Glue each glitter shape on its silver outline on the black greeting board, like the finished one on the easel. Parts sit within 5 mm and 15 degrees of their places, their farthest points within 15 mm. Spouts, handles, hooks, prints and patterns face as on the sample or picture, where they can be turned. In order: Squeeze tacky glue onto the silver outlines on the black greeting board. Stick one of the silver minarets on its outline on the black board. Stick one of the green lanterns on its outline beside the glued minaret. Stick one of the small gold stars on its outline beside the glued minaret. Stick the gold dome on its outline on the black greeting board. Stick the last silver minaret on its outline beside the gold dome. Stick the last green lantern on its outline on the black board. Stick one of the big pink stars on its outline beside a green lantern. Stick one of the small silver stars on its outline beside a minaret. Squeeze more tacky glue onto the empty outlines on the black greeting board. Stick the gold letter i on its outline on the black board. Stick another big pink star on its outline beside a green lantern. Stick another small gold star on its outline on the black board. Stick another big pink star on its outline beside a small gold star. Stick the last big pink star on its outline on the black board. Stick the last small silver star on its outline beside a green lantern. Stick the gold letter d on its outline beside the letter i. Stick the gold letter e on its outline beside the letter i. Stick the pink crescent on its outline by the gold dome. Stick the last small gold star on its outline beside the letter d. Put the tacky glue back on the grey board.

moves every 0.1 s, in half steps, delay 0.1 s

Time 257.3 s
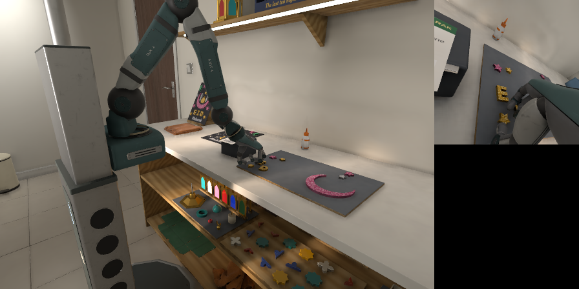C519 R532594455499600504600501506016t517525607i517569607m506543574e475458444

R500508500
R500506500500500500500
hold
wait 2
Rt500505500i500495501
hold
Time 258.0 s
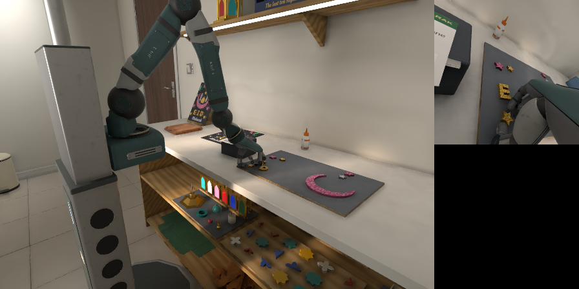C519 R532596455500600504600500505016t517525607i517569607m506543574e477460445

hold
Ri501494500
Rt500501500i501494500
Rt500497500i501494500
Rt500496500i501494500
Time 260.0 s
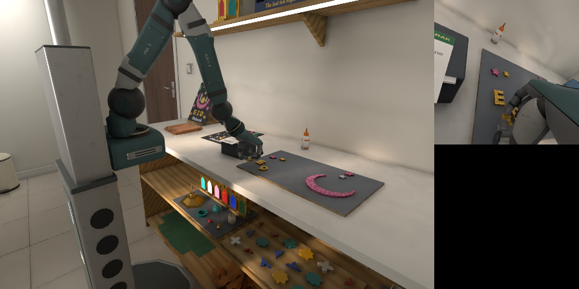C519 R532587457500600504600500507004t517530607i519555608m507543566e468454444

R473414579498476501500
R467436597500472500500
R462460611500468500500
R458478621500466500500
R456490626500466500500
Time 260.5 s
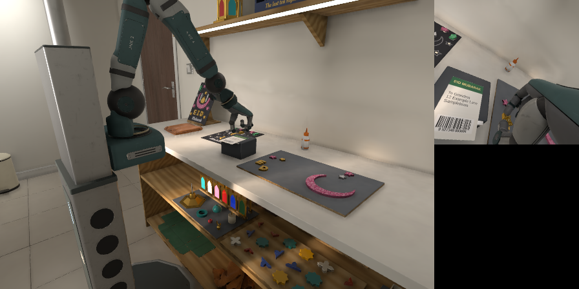C519 R524566478499600503596500529004t517530607i519555608m507544564e446445446

R456498626501466502500
R455504627500466500500
R453512628500466500500
R453520628500468500500
R452526626503470501500
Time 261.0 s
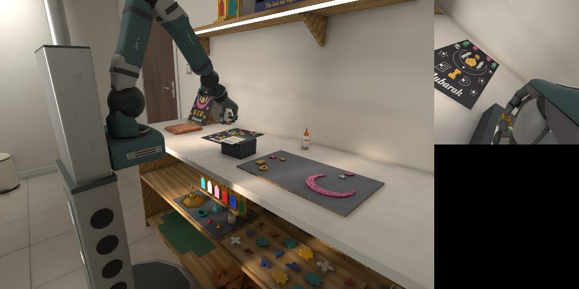C519 R513566510498600501581500558004t517530607i519555608m507544564e447446454

R453532624503472501500
R452540619502474499500
R455548615502476499500
R455554615500476500500
R455560613500478500500
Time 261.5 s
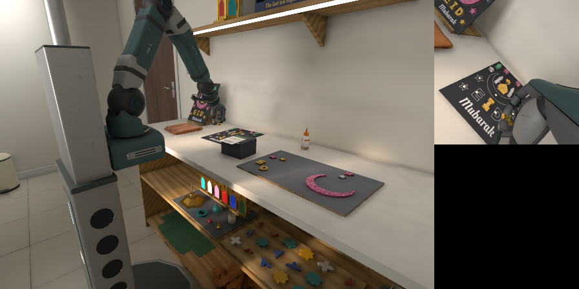C519 R502575541498600501564500577004t517530607i519555608m507544564e453454472

R458558602502482499500
R463554587502484499500
R472548566502490499500
R482544541503494501500
R490532522
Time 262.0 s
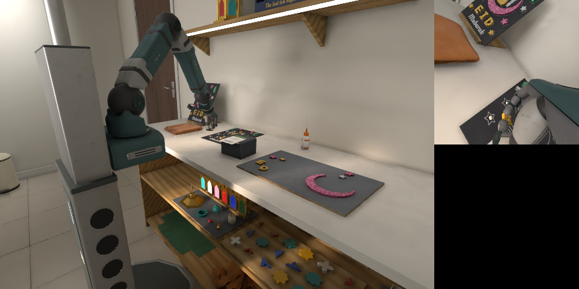C519 R493589565499600500550501586004t517530607i519555608m507544564e456467491

R496516509
hold
R499500498
hold
R497502499
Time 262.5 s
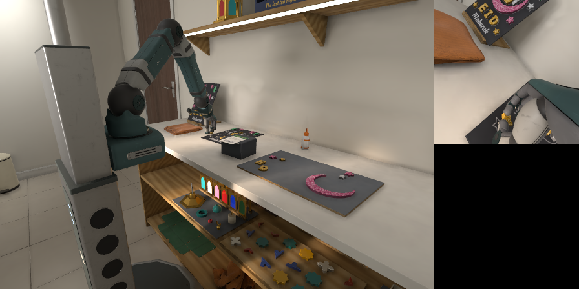C519 R492593568498600501550500587004t517530607i519555608m507544564e457470494

R497508499502504503500
R497512499502506503500
R499514498
R499512498
R500510500
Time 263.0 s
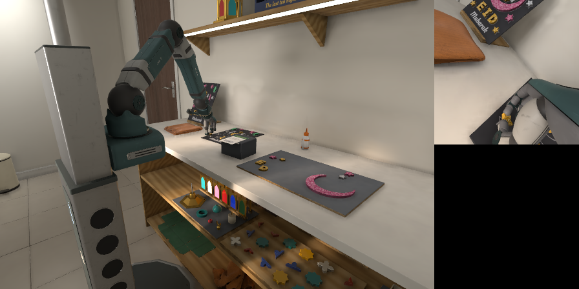C519 R491595568497600502552500586004t517530607i519555608m507544564e457471495

R500506500
hold
hold
R500500500i500497499
Rt500501500i500499500
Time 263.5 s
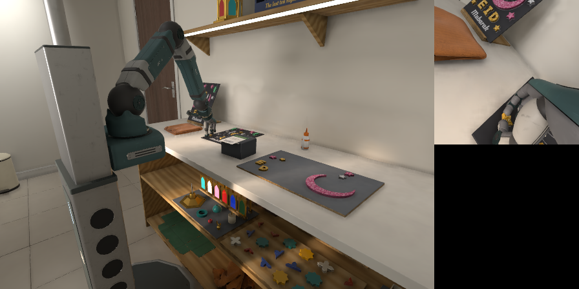C519 R491597568497600502552500586004t517530607i519555608m507544564e457472496

Rt500499500i500501500
Rt500496500i500503500
Rt500495501i500504499
Rt500496500
Rt500501500i499506500m500499504
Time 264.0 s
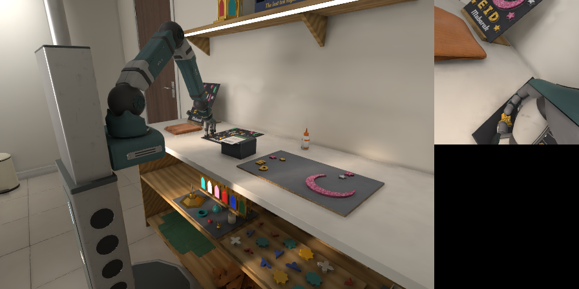C519 R491597568497600502552500586010t517526607i519558608m507544564e457472496

Rt500505499i499505500m500500506
Rm500500506
Rm500500506
Rt500501500
Rm500500503
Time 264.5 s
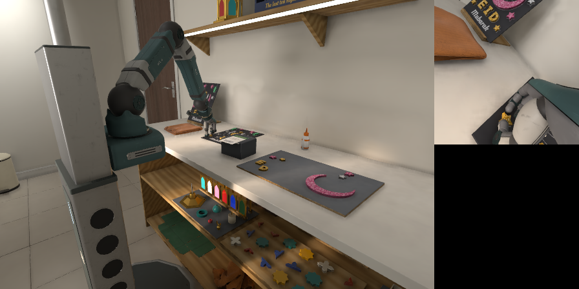C519 R491597568497600502552500586008t517530606i518563608m507544572e457472496

hold
R502496499t499494501i499505500
R511476496500504500500
R529454490501508502500
R566454474501516502500t500498499i500502500m500500501
R602466460501524502500
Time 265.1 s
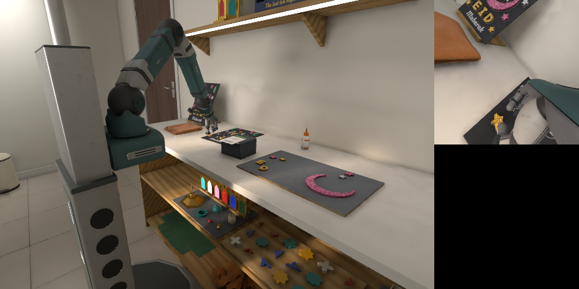C519 R494592567496600503554500584016t517525607i517568608m507544574e457469493

R616480449502528503500t500500499
R619486438501530502500
R612492426501530502500
R607496418503530501500
R603496411503528501500
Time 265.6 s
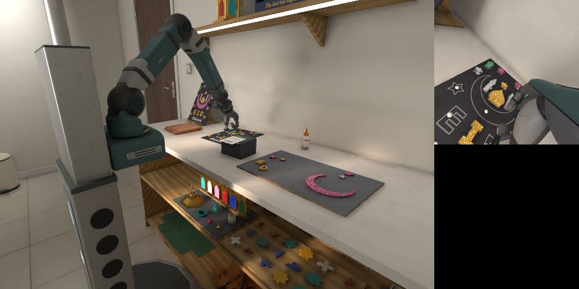C519 R523586553495600505574500567017t517525606i517569608m507544574e467468484

R600496406503528501500
R597498401503530501500
R594500400503530501500
R593498398503528501500
R590498397503528501500
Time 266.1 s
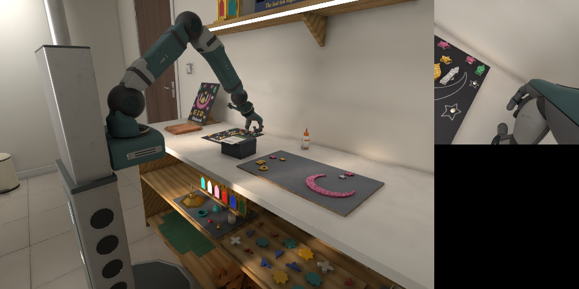C519 R549585528495599510590500544017t517525606i517569608m507544574e478469473

R587500397503528501500
R588500394502526499500
R587500392502526499500
R585500393503526501500
R584502394503526501500
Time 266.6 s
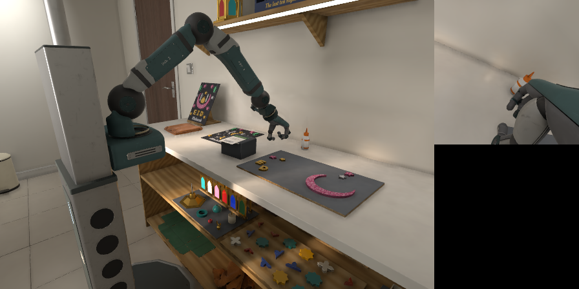C519 R573585501498599513598500519017t517525606i517569608m507544574e487472462

R581502394503524501500
R582500391502524499500
R580500392503524498500
R577502391503524498500
R574504386502524499500
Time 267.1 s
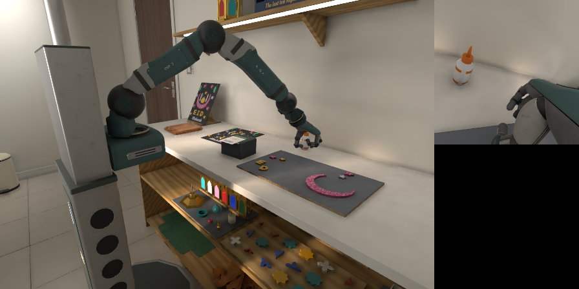C519 R596585473501599516600500495017t517525606i517569608m507544574e497481451

R568506383502522499500
R559506384502522499500
R546508393503520498500
R535514410502518499500
R522522436502512499500
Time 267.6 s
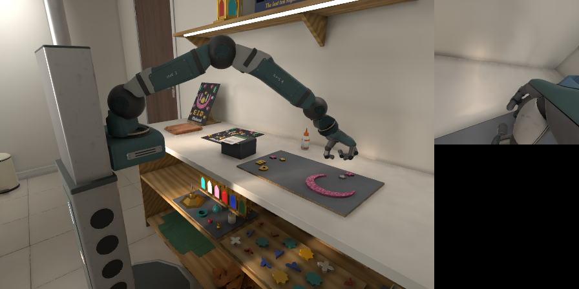C519 R613587443504598518597501474017t517525606i517569608m507544574e504493438

R513528460
R505518481499502498500
R500506493
hold
hold
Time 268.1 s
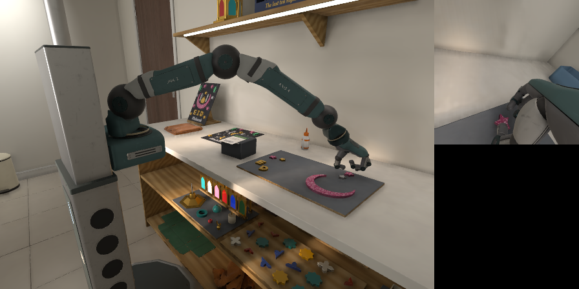C519 R616591433506598519595500469017t517525606i517569608m507544574e507499434

R500506500
R501510502502502499500
R501514502
R501516502
R501514502
